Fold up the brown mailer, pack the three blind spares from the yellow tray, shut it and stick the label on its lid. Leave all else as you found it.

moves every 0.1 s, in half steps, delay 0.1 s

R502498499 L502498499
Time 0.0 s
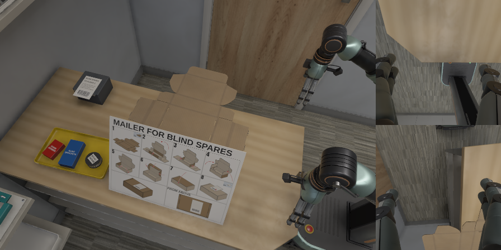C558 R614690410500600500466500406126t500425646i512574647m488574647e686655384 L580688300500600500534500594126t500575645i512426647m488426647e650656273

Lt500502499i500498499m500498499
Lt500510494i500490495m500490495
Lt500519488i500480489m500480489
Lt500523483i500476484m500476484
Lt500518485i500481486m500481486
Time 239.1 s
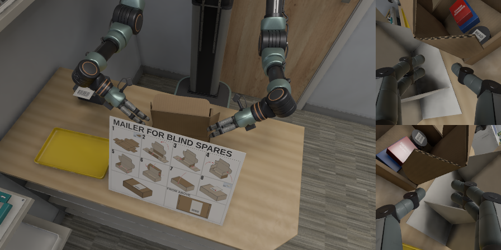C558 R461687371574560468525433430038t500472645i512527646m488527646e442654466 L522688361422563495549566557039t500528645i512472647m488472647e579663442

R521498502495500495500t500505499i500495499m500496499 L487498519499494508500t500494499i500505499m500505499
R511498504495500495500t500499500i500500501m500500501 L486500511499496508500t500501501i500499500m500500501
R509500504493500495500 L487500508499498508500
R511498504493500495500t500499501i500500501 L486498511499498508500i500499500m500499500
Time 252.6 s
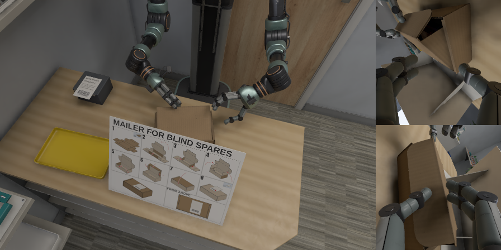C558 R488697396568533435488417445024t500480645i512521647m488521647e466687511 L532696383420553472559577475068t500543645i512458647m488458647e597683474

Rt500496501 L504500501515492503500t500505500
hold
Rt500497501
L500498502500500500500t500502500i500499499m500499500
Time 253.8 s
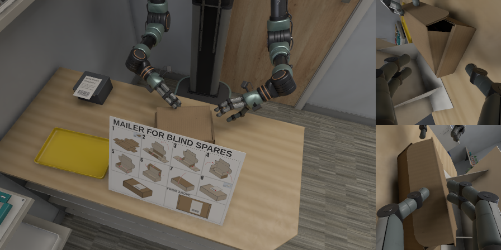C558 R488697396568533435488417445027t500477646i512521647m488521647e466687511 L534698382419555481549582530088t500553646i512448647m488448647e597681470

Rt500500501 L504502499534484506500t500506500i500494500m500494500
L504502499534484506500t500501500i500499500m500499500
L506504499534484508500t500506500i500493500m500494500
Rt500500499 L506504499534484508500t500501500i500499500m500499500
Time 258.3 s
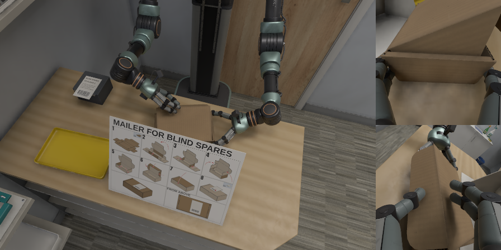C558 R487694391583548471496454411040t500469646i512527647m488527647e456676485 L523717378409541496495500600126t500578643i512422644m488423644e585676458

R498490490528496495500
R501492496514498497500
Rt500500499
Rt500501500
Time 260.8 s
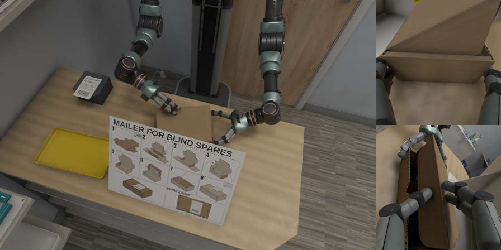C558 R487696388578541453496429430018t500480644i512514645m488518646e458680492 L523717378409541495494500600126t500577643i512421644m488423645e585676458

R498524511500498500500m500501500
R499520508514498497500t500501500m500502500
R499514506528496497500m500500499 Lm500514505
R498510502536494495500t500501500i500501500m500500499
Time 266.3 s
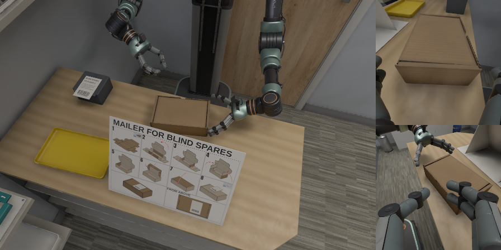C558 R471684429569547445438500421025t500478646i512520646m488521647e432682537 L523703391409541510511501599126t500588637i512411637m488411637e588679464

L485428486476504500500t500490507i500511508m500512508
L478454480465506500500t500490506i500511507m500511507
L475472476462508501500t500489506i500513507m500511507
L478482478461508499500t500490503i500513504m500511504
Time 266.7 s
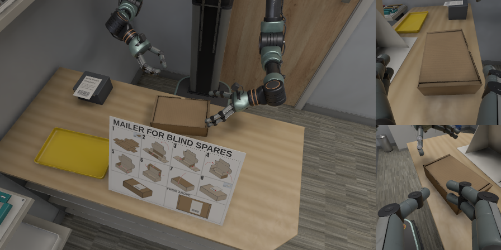C558 R471684429569547445438500421025t500478646i512520646m488521647e432682537 L519693388410543505514519597126t500579643i512421644m488421644e587679463

L480484477461506499500t500492501i500511502m500512502
L478484478461506499500i500512500m500512500
L475484476461506499500t500497500i500512500m500511500
L477486476459508499500t500495500i500512500m500511500
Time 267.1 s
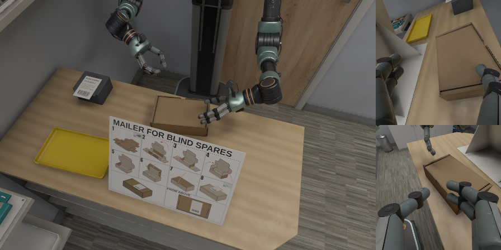C558 R471683429569547445438500421025t500478646i512520646m488521647e432682537 L514690382410544497519545587115t500569645i512436647m488436647e583678461

L478486478459508499500t500490500i500512500m500511500
L478486478461506499500t500490500i500512500m500511500
L478484478461506499500t500491500i500512500m500511500
L482486481467506500500t500492500i500512500m500511500
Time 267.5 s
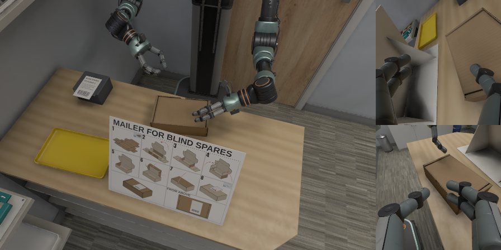C558 R471684429569547445438500421025t500478646i512520646m488521647e432682537 L509687377410542489524568569092t500559646i512451647m488449647e579677460

L490492492482502501500t500492500i500512500m500511500
L498496498494500501500t500491500i500512500m500512500
Lt500490500i500512500m500512500
Lt500490500i500511500m500512500
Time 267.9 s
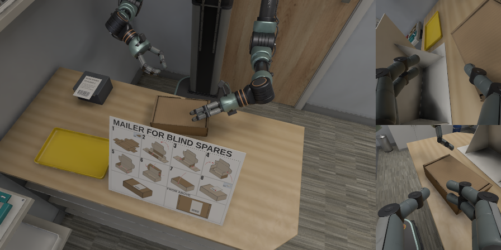C558 R471684429569547445438500421025t500478646i512520646m488521647e432682537 L507686375410540486525576560065t500548646i512467647m488465647e576677459

Lt500490500i500505500m500506500
Lt500489500i500505500m500506500
Lt500488500m500504500
Lt500488500 B501500493
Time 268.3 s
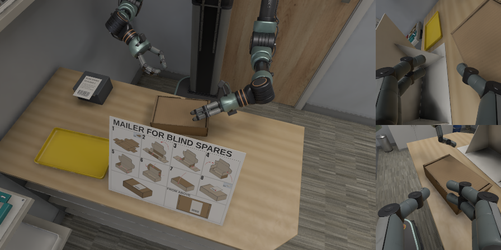C558 R471684429569547445438500421025t500478646i512520646m488521647e432682537 L507686375410540486525576560044t500535646i512474647m488473647e577677459

Lt500497499i500504499m500505499 B503499482
Lt500497500i500501500m500501500 B505499468
Lt500497500i500499500 B507498456
Lm500499500 B509498445
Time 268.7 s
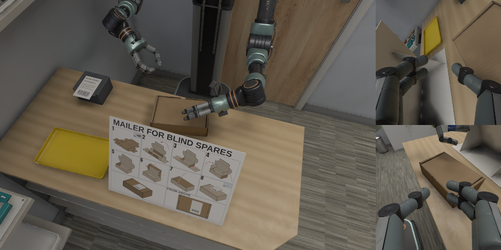C558 R462684433564547440432500427025t500478646i512520646m488521647e432682543 L493686375409540494530576558036t500529646i512476646m488475647e569677453

Lt500498500i500499500 B511497436
B512497429
B512497426
B512497422
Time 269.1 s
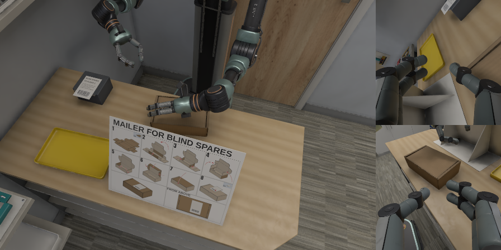C558 R441684443551547428418500442025t500478646i512520646m488521647e433682558 L459686381409540513541576551034t500527646i512475646m488475647e550677442

R502498504 B512497422
B512497424
B511497431
B510497438
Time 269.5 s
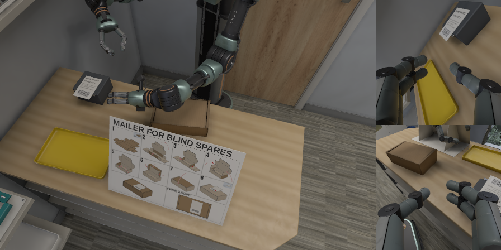C558 R423684458536547419409500459025t500478646i512520646m488521647e437682570 L429686393414541530550576542034t500527646i512475646m488475647e532677436

B508498447
B507498457
B505499469
B503499482
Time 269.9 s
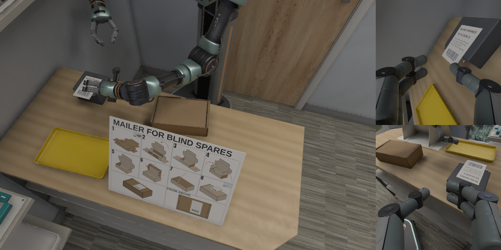C558 R410684472523547415403500474025t500478646i512520646m488521647e443682582 L406686407420541543556576533034t500527646i512475646m488475647e512677433

hold
hold
hold
hold
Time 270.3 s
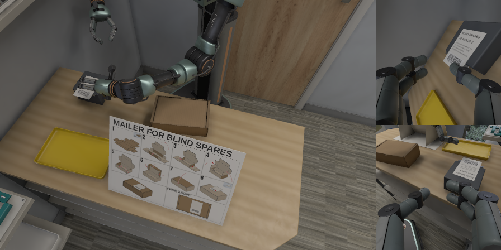C558 R410684473522547414403500475025t500478646i512520646m488521647e444682583 L405686408420540544556576533034t500527646i512475646m488475647e511677433

hold
hold
hold
hold
L501514501490504508500
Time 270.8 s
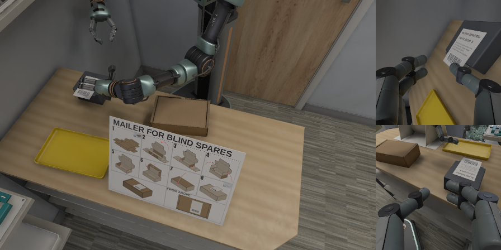C558 R410684473522547414403500475025t500478646i512520646m488521647e444682582 L405686408420541544556576533034t500527646i512475646m488475647e511677433

L500530500481510518500t500499500
L499536499478512521500t500496499i500503500m500503500
L497536497476512521500t500498500i500502500m500502500
L499536499476512521500t500497499i500502499m500503499
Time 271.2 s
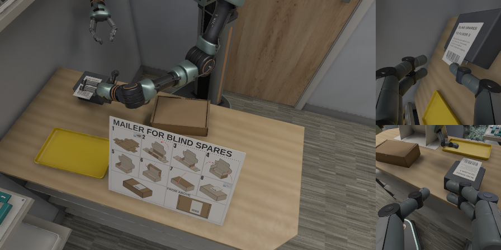C558 R410684473522547414403500475025t500478646i512520646m488521647e444682582 L404692407418537545549585519031t500525645i512476646m488476647e512677433

L500536500477512520500t500500501i500501500m500501500
L499536499477512520500
L499534499477510520500t500501500i500499500m500499500
L499536499476510521500t500500499i500501500m500500501
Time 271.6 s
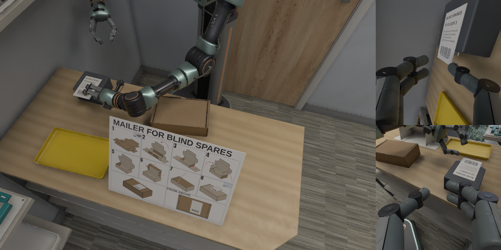C558 R410684473522547414403500475025t500478646i512520646m488521647e444682582 L404700407417532546536593500030t500524646i512477646m488477646e512677433

L499534499477510520500
L500518500486508512500t500499500m500501500
L501506501
hold
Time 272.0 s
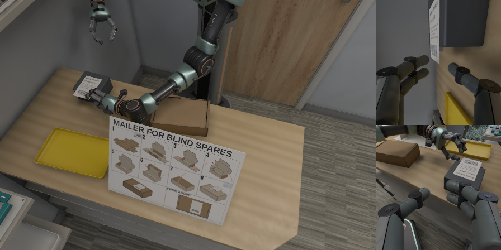C558 R410684473522547414403500475025t500478646i512520646m488521647e444682583 L403705407417529547525596486029t500524645i512478646m488477647e510676432

hold
L488496511502500504500
L476498521505500510500
L469500526506500511500
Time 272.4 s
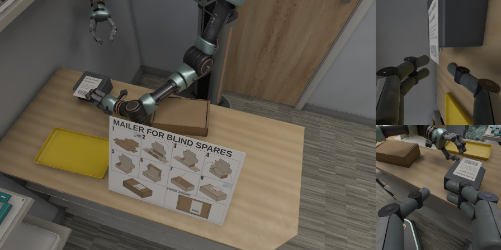C558 R410684473522547414403500475025t500478646i512520646m488521647e444682583 L401705408416527548523596487028t500523645i512478646m488478647e508675432

L469500526506500511500
L470498527506500511500
L473498524506498511500t500496500i500503500m500504500
L485498514i500504500m500505500
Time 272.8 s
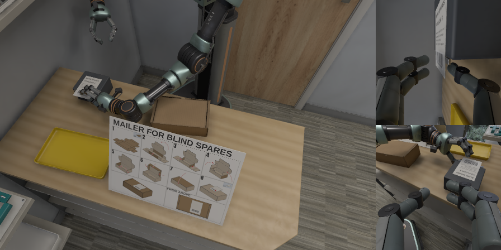C558 R410684473522547414403500475025t500478646i512520646m488521647e444682583 L395706413415519549516598491028t500523645i512478646m488478646e504674433

L494496503500500503500t500495500
L500494497t500496500i500504500m500505500
L503494497t500496500i500504500m500505500
L503494497t500496500i500504500m500505500
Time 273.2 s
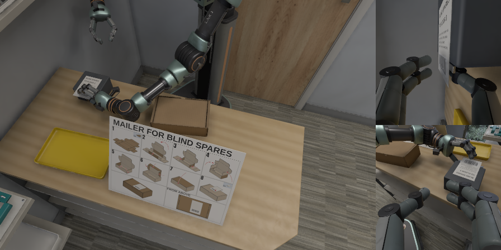C558 R410684473522547414403500475025t500478646i512520646m488521647e444682583 L392705414414515549513599492017t500518645i512482646m488484647e502672433

Lt500496500i500504500m500505500
Lt500496500i500504500m500505500
Lt500496500i500504500m500505500
Lt500496500i500504500m500505500
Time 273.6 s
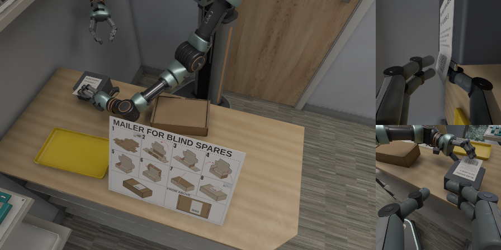C558 R410684473522547414403500475025t500478646i512520646m488521647e444682583 L392705414414515549513599492007t500513645i512487646m488489647e502672433

Lt500496500i500504500m500505500
Lt500495500i500504500m500501500
Li500504500m500500499
Lt500501500i500504501
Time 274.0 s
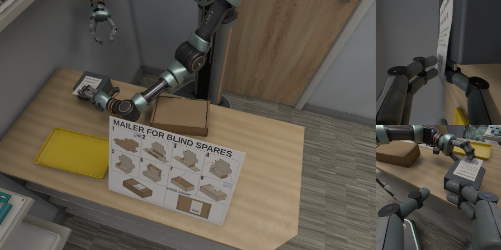C558 R410684473522547414403500475025t500478646i512520646m488521647e444682583 L393705414414515549513599492000t500509646i512491646m488492647e502672433

Lt500499499i500501500m500503499
L501494499t500494497i500503498m500507498
L503480497t500490496i500505497m500509497
L504462493t500488495i500506497m500509497
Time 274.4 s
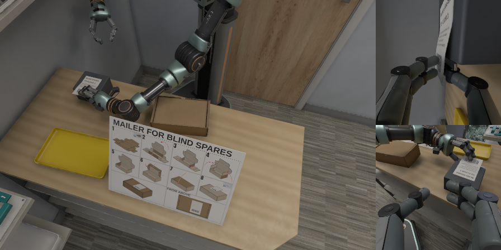C558 R410684473522547414403500475025t500478646i512520646m488521647e444682583 L392704414414515549513599492000t500508645i512493646m488493646e502672433

L512444492t500490496i500507497
L518428495499502499500
L532424510496512499500
L540432528493522502500m500508496
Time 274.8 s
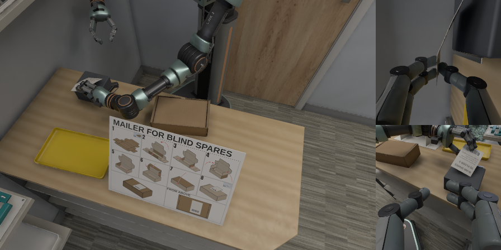C558 R410684473522547414403500475025t500478646i512520646m488521647e444682583 L395692412415517550514599491000t500507645i512493646m488494647e506675434

L546452542492528506500
L546470550490534508500
L545480554490536508500
L544482556489536509500
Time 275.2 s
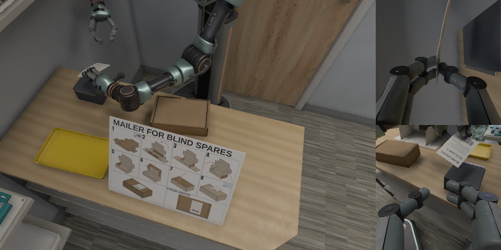C558 R410684473522547414403500475025t500478646i512520646m488521647e444682583 L405683422426518565508598482000t500506645i512493646m488494646e508676435

L545484557488538508500
L542486552489536506500
L529488534494522503500
L512494514499508501500
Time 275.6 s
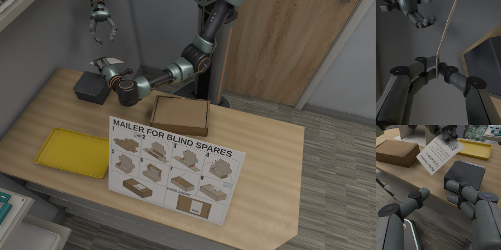C558 R410684473522547414403500475025t500478646i512520646m488521647e444682582 L414680433444521580498596474000t500506645i512493646m488494646e508677437

L503498503
hold
hold
B500500506
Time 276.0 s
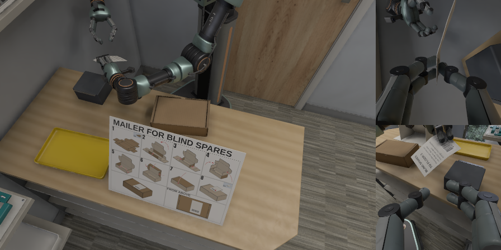C558 R410684473522547414403500475025t500478646i512520646m488521647e444682582 L414680434445520581497596474000t500506645i512493646m488494646e508677437

B500500518
B499500531
B499501542
B499501553
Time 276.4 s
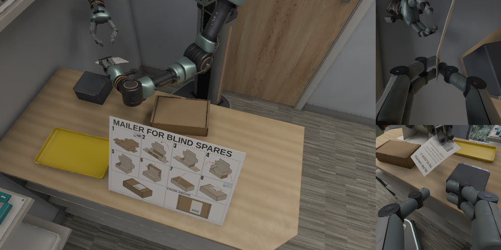C558 R413684467527547416405500469025t500478646i512520646m488521647e439682577 L420680428440521577499596473000t500506645i512493646m488494646e515677436

B499501563
B499501571
B499501574
B499501578
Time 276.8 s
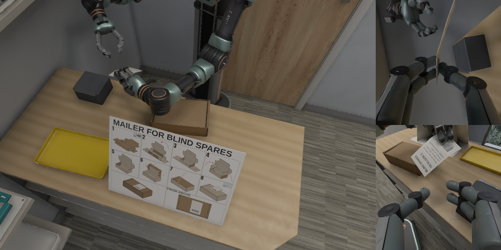C558 R426684448543547423412500452025t500478646i512520646m488521647e430682560 L440680411426520564504596474000t500506645i512493646m488494646e532677438

B499501580
B499501577
B499501574
B499501566
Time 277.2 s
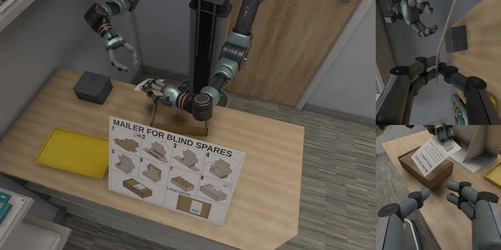C558 R446684429559547435426500433025t500478646i512520646m488521647e424682539 L468680396413520545510596475000t500506645i512493646m488494646e552677443

B499501558
B499501551
B500501539
B500500525
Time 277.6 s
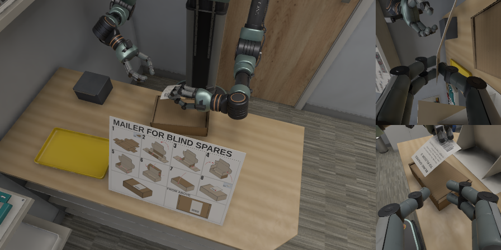C558 R461684420568547444437500422025t500478646i512520646m488521647e423682528 L488680390407520532513596477000t500507645i512493646m488494646e561677448

B500500513
hold
hold
hold
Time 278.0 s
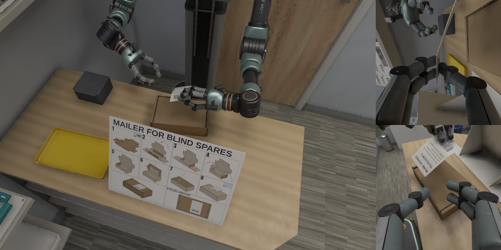C558 R466684417571547448441500419025t500478646i512520646m488521647e423682523 L495680389406520527514596478000t500507645i512493646m488494646e565677451

hold
R512510496498486502500t500501500m500499500 L498524500492500503500
R523520490497470505500 L495548497485500506500
R528524488495462505500t500505499i500497500m500497499 L493558495483502507500
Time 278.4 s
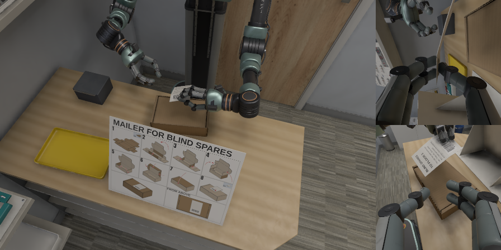C558 R467685417574547452446499416025t500478646i512520646m488520647e427684518 L494684389406520527513596474000t500506645i512493646m488494646e565677451

R529524490495462505500t500501500i500501500m500499500 L495554495483502505500
R529524490495462505500i500499500 L497546496482500503500m500509496
R527522490495464505500t500501500 L500532498484500502500
R529522490495462507500t500501500i500498500m500499500 L499528496486500502500
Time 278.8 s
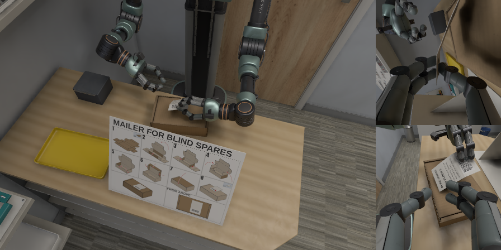C558 R473690414582548469468494405022t500480645i512520646m488519647e434686508 L493694387405520526509593464000t500507645i512493646m488494646e564677451

R529524490495464507500t500501500i500501500 L501524496488498500500
R529524490495462505500i500499500 L502514498
R527522492497466505500i500499500
R517512495499478504500 L500498502498500500500
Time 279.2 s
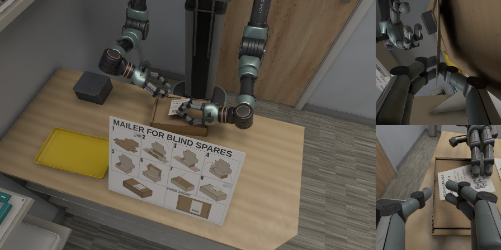C558 R480696412586550494499489401020t500481645i512519646m488518647e445684491 L493699386405521523509589456000t500507645i512493646m488494646e564677450

hold
hold
hold
hold
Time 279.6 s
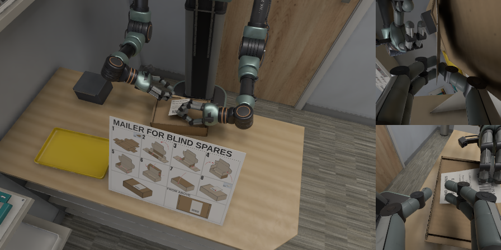C558 R481698412586552499505489401019t500481645i512518646m488518647e446684489 L493699386405521523509589456000t500507645i512493646m488494646e564677450

R524504498
R546510497
R552514498
R540518500
